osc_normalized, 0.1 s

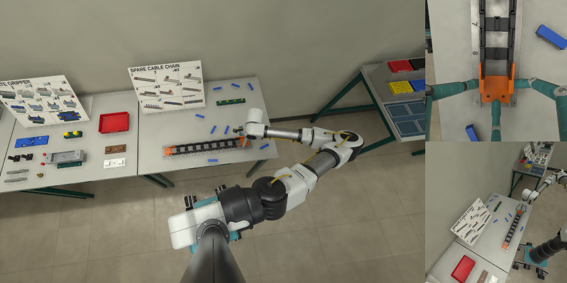R 374 -331 39, 1 -1 -100, 79 -62 1, 44, tips 0 -35 199, 30 19 199, -14 8 196. Base. Camera 32 -27 1095, 35 -10 -93, -28 -96 0

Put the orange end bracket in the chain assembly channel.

[-0.005, 0.000, -0.008, 0.000, 0.000, 0.000, 0.66, 0.000, 0.000, 0.000, 0.000, 0.000, 0.000, 0.000, 0.000, 0.000, 0.000, 0.000, 0.000]
